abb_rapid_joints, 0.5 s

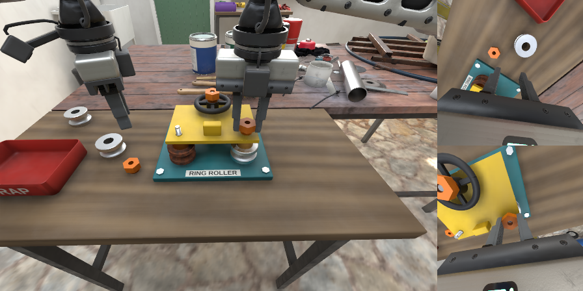R joints 109 25 -87 101 -71 98 -97, 392 -53 903, 0 0 -100, -9 -100 0, 29. L joints 122 44 -106 103 -66 92 -9, 420 186 903, 0 0 -100, 91 41 0, 41. Torso joints 222. Base. Head 0 43. Camera 123 0 1100, 73 0 -68, 0 -100 0
T_ROB_R: MoveAbsJ [109.1,24.5,-86.8,100.5,-70.8,97.5,-97.2], vmax, fine, tool0;
T_ROB_R: g_MoveTo 28.6;
T_ROB_L: MoveAbsJ [122.3,44.0,-105.7,103.1,-66.2,92.3,-9.2], vmax, fine, tool0;
T_ROB_L: g_MoveTo 40.5;
Set_torso [222.2];
Set_base [0.0,0.0,0.0];
Set_head [0.0,43.1];

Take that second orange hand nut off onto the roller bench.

T_ROB_R: MoveAbsJ [107.1,24.4,-84.0,100.4,-72.2,99.6,-130.9], vmax, fine, tool0;
T_ROB_R: g_MoveTo 0.0;
T_ROB_L: MoveAbsJ [123.2,43.8,-106.9,103.1,-65.7,91.6,-9.4], vmax, fine, tool0;
